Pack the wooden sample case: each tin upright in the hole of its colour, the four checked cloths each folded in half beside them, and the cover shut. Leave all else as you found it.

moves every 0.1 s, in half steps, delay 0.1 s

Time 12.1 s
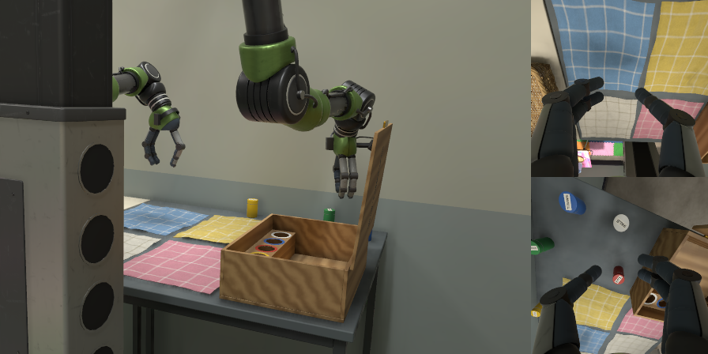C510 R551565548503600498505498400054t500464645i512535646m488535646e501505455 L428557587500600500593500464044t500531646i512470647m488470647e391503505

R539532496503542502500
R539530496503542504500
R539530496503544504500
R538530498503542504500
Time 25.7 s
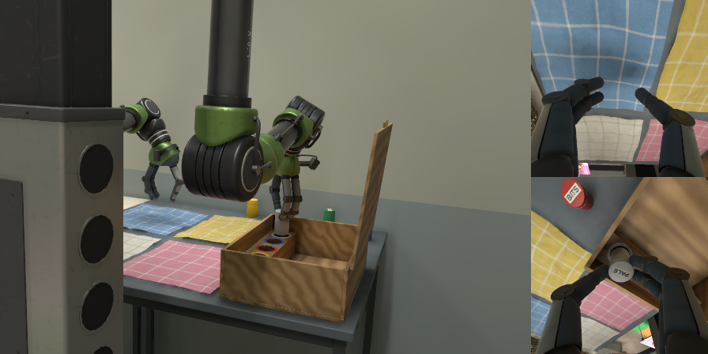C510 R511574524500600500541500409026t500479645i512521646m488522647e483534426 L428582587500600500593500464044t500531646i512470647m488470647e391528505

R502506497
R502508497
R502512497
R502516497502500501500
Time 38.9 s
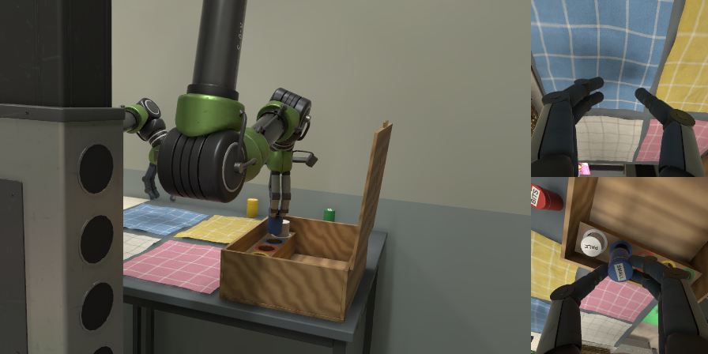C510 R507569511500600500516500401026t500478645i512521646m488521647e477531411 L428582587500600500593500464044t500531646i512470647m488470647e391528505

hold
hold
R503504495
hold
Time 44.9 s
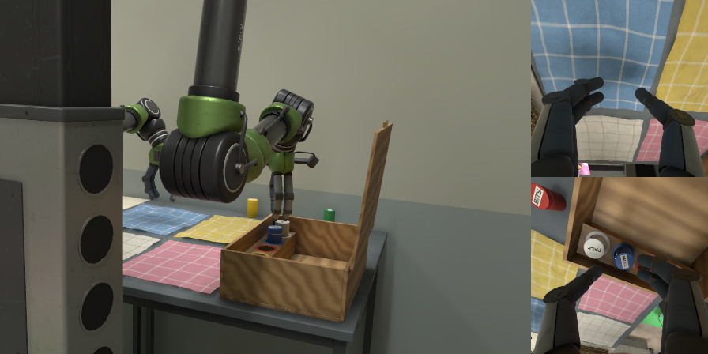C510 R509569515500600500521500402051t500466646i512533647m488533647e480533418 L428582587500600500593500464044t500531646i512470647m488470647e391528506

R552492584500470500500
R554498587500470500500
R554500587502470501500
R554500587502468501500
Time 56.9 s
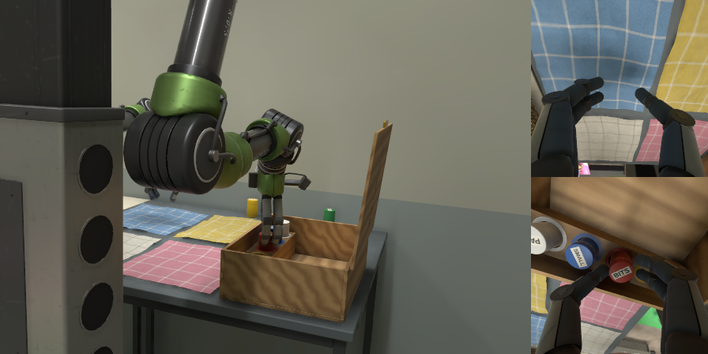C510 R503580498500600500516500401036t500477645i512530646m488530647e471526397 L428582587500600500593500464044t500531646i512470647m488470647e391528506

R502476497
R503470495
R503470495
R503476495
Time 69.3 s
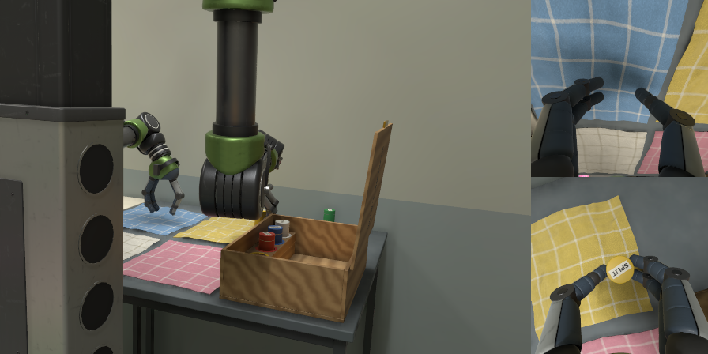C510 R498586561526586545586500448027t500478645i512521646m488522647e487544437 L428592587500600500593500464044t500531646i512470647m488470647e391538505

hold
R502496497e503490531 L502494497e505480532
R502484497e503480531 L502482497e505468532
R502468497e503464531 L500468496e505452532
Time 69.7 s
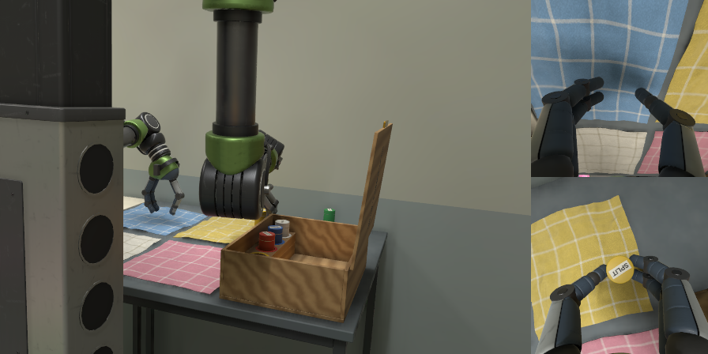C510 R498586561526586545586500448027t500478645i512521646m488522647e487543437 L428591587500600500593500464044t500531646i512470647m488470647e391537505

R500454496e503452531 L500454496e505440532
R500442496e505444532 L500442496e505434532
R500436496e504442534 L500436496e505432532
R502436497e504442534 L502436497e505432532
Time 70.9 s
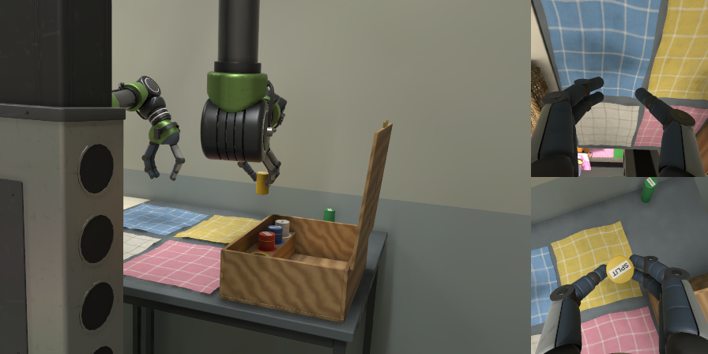C510 R498559561526585545586500448027t500478645i512521646m488522647e487517437 L428564587500600500593500464044t500531646i512470647m488470647e391511505

R502450497e505444537 L502448497e506432535
R502448497e505444537 L500446496e506432535
R502448497e505444537 L500448496e506432535
R500454496e505444537 L500454496e506432535
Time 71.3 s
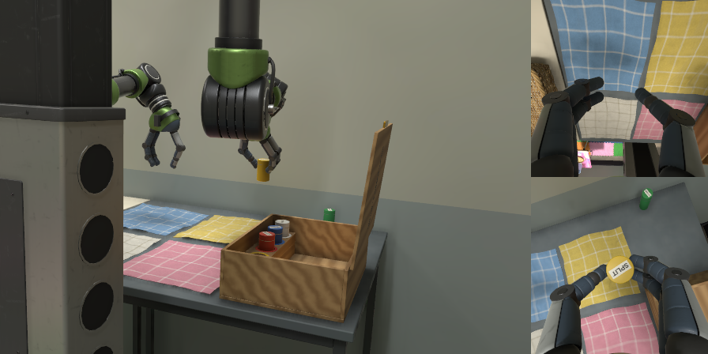C510 R498550561526586545586500448027t500478645i512521646m488522647e487508437 L428555587500600500593500464044t500531646i512470647m488470647e391502505

R500466496e504448534 L502466497e506436538
R500482496 L502480497
hold
hold
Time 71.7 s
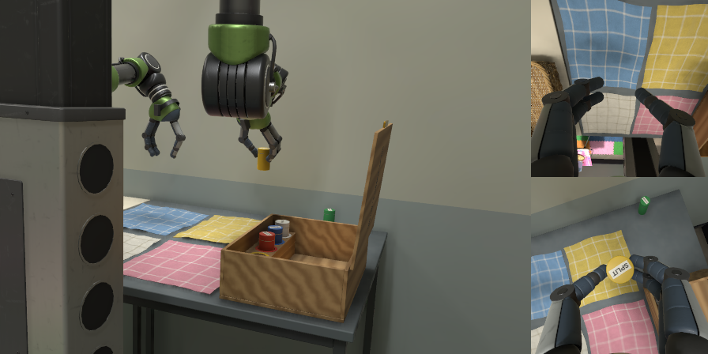C510 R498544561527586545586500448027t500478645i512521646m488522647e487502437 L428550587500600500593500464044t500531646i512470647m488470647e391496505

hold
hold
B497492500
B492478500
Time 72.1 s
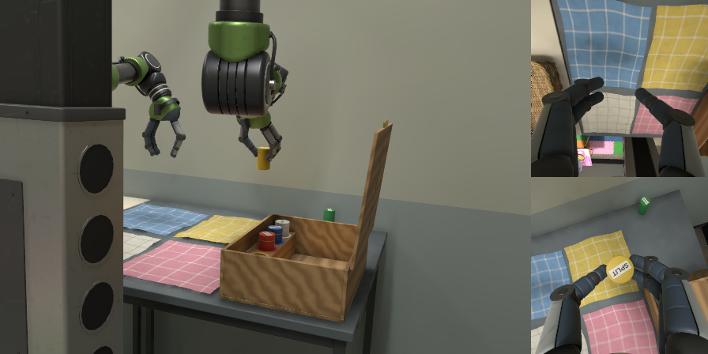C510 R498544561527586545586500448027t500478645i512521646m488522647e488502436 L428550587500600500593500464044t500531646i512470647m488470647e392496504

B487463502
B483455504
B483456503
B488466500
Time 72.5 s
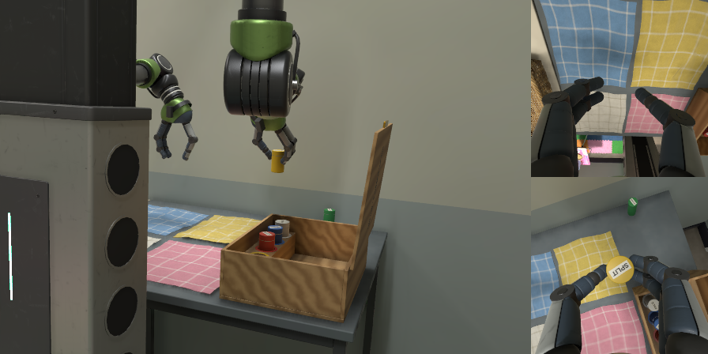C510 R513545552526586544586501449027t500478645i512521646m488522647e501502421 L442551578499600498593500464044t500531646i512470647m488470647e405497488

B496483497
hold
L481494535
L489504524
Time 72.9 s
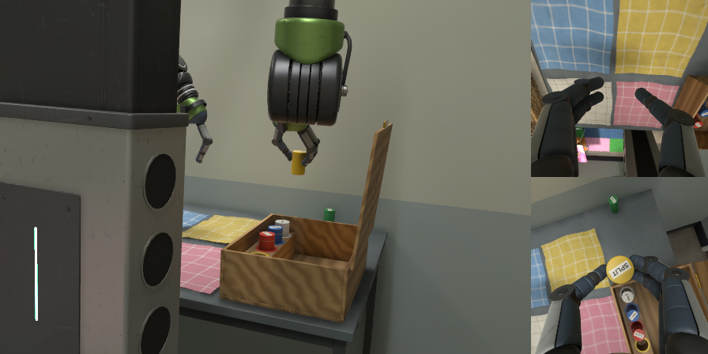C510 R517543542526585545586501449027t500478645i512521646m488522647e505502418 L447549568499600501593501464044t500531646i512470647m488470647e408497486

L504504500
L512496482
L512486482504500500500
L506476497508500498500
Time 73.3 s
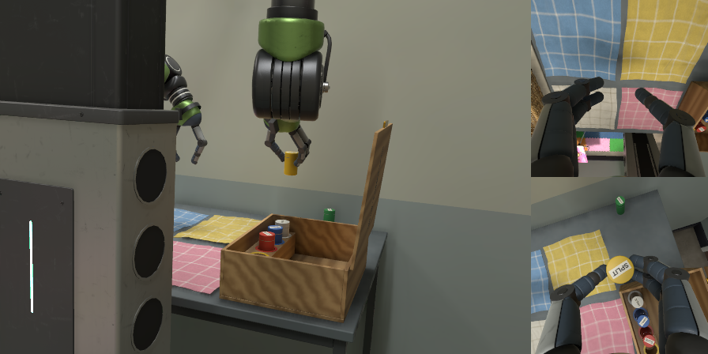C510 R517544547526586544586500448027t500478645i512521646m488522647e505502418 L446552571499600497593500464044t500531646i512470647m488470647e408497486

L499474513511500497500
L496478523
hold
hold
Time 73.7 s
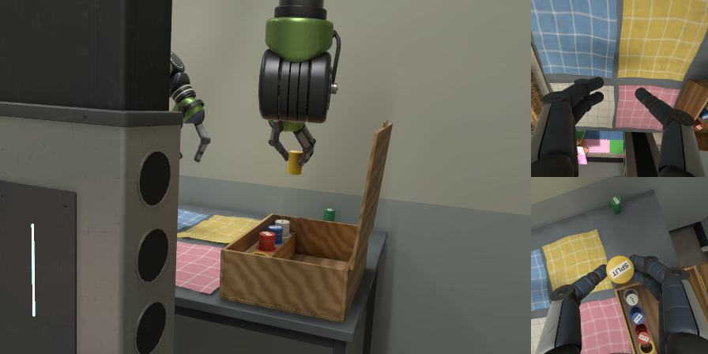C510 R517544545526585545586501448027t500478645i512521646m488522647e505502418 L447549571500600500593500464044t500531646i512470647m488470647e408497486

L501494498
R502496492 L503488499
R499500481500496500500
R492508466500490500500
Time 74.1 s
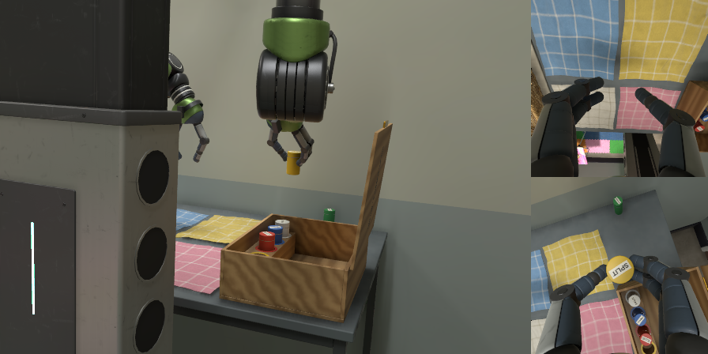C510 R517544546526585545586501448027t500478645i512521646m488522647e505502418 L446550572500600500593500464044t500531646i512470647m488470647e408497486

R482522442500480500500t500509498i500491497 L501488507
R474532419500470500500
R470538401500462500500
R469540391500458500500
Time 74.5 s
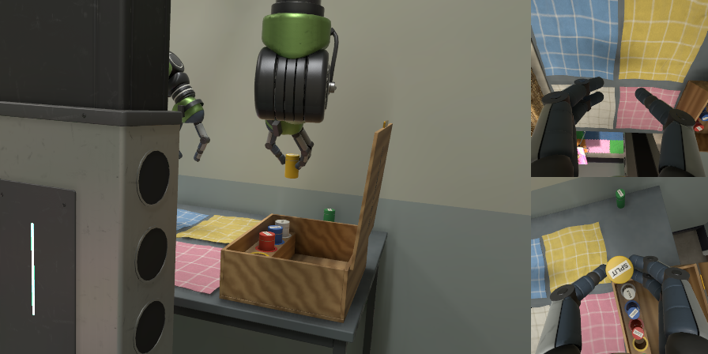C510 R514547536521586547591500459027t500477645i512521646m488521647e503502407 L446550572500600500593500464044t500531646i512470647m488470647e408497486

R466540388500458500500
R466542388500458500500
R467542390500458500500
R467544390500458500500
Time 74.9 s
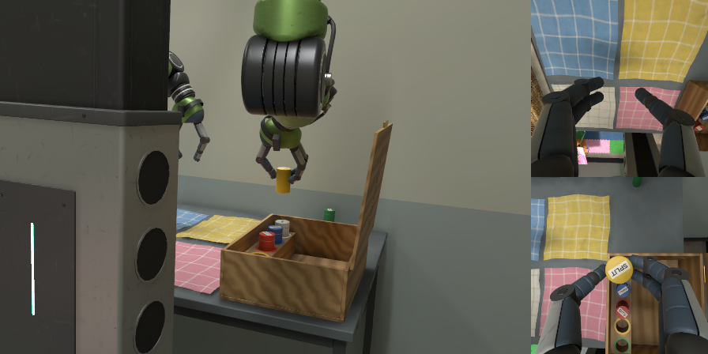C510 R509553518509586551598500482027t500477646i512521646m488521646e499499393 L446549572500600500593500464044t500531646i512470647m488470647e408497486

R466542392498458499500
R466542392498458499500
R467544390498456499500
R469546391497456501500
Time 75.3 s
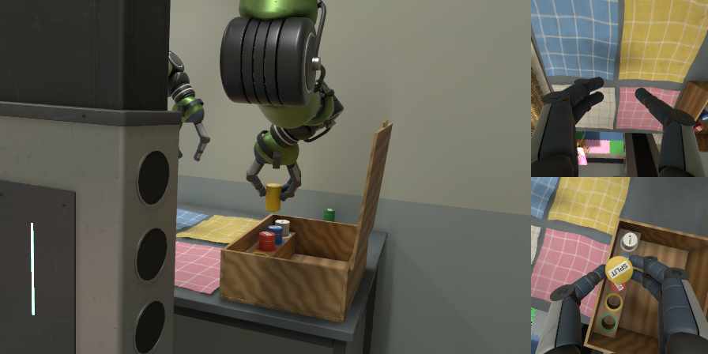C510 R503559501497586551600500507027t500477646i512521646m488521646e494495384 L446549572500600500593500464044t500531646i512470647m488470647e408497486

R472552407497456501500
R480560429500456500500
R488562456500460500500
R495556476500466500500
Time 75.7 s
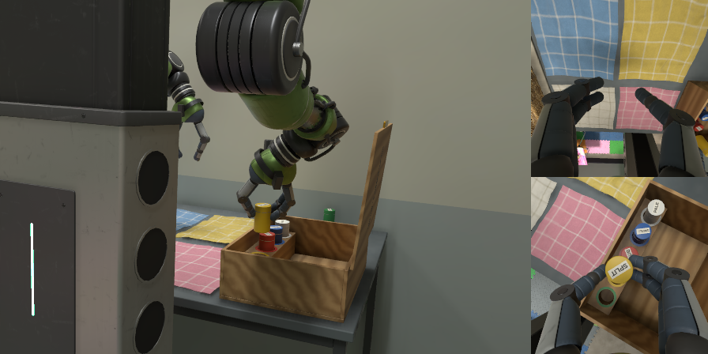C510 R499568486484586549595500532027t500477646i512521646m488521646e490494382 L446549572500600500593500464044t500531646i512470647m488470647e408497487

R499540490500478500500
R498524495
hold
R498506495498498499500
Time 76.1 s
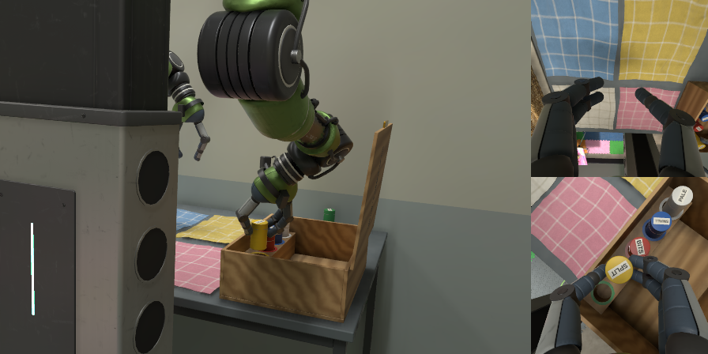C510 R498574485478586546590500543027t500477646i512521646m488521646e491496386 L447549572500600500593500464044t500531646i512470647m488470647e408497486

hold
hold
hold
hold
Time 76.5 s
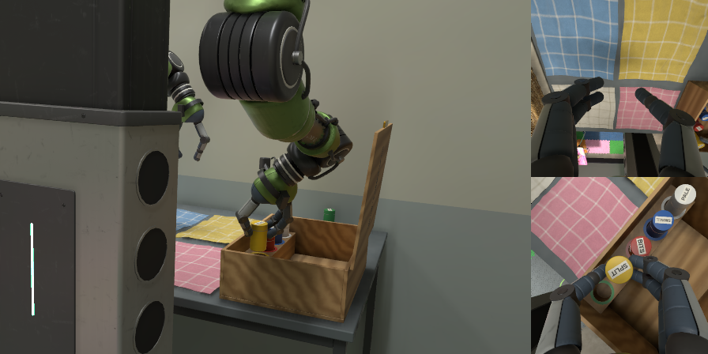C510 R498574485478586545590500544027t500477646i512521646m488521646e491496386 L446549572500600500593500464044t500531646i512470647m488470647e408497486

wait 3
R500504496
R500508496
R501512494498498499500
R499514493
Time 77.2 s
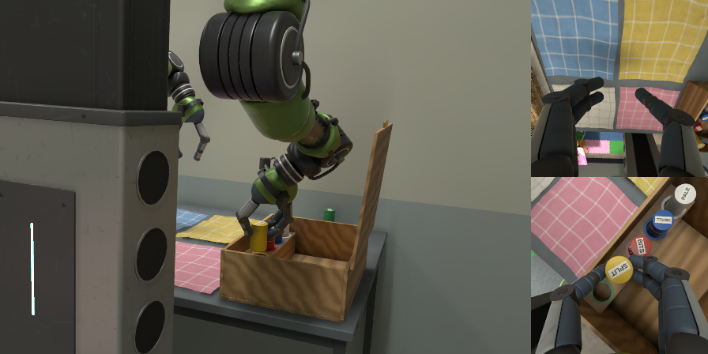C510 R498574485478586545590500544027t500477646i512521646m488521646e491496386 L446549572500600500593500464044t500531646i512470647m488470647e408497486

R499514493497498498500
R499514493497498498500
R499512493
R499512493
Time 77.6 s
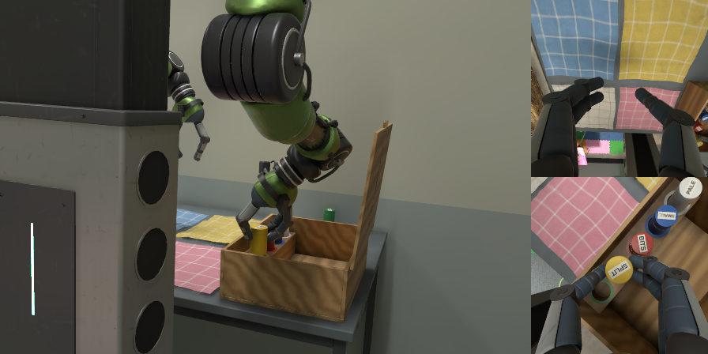C510 R498576484478587543589500545027t500477646i512521646m488521646e492496387 L446549572500600500593500464044t500531646i512470647m488470647e408497486

R500508496498500499500
R500506496
hold
hold
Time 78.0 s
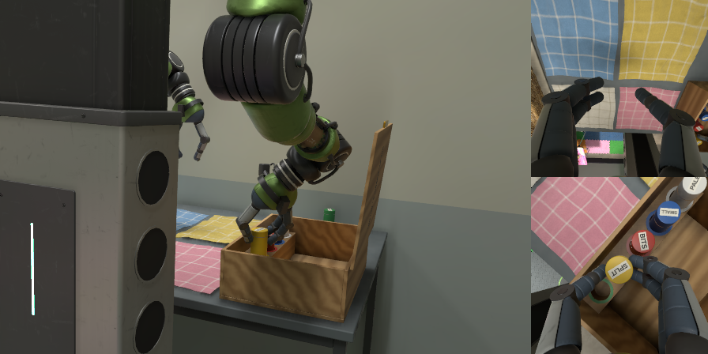C510 R499577484479588542589500545027t500477646i512521646m488521646e492496387 L446549572500600500593500464044t500531646i512470647m488470647e408497486

hold
Rt500511496i500492498
R497504496
R496504495
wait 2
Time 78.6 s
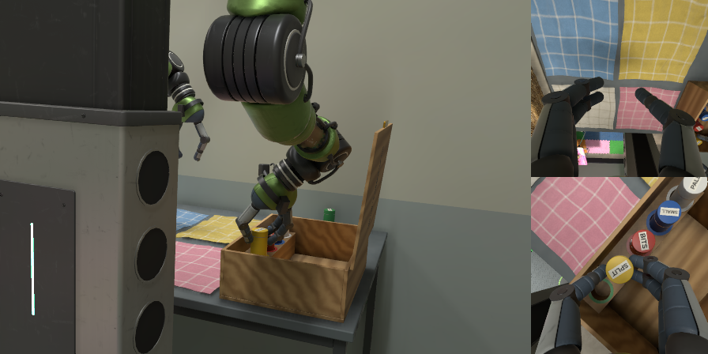C510 R498577484479588542589500545026t500478645i512521646m488521646e492496387 L446549572500600500593500464044t500531646i512470647m488470647e408497486

hold
R499506497
R499510497
R499514497
R500516496
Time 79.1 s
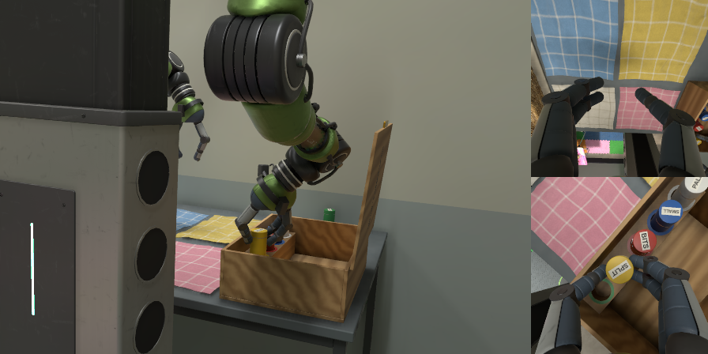C510 R498578484479588542589500545026t500478645i512521646m488521646e492496387 L446549572500600500593500464044t500531646i512470647m488470647e408497486

R500518496
R500518496
R500520496500498500500
R501518498
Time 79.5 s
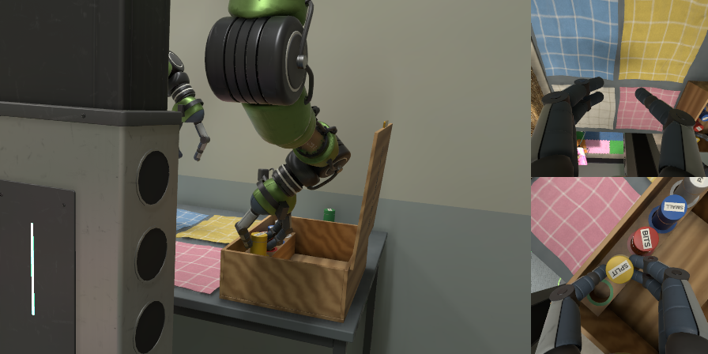C510 R498580484479588542589500545026t500478645i512521646m488521646e492497388 L446549572500600500593500464044t500531646i512470647m488470647e408497486

R499516497
R499514497
hold
hold
